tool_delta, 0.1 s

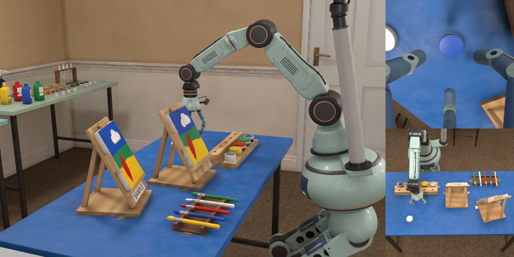R -14 504 1910, 1 100 0, 14 0 -99, 68, tips 0 -42 147, 37 21 147, -37 21 146. Base. Camera 608, 0 25 97, 100 1 0

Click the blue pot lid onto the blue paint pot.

R500500508500500500499t500499500i501500500m500500500 B500500500
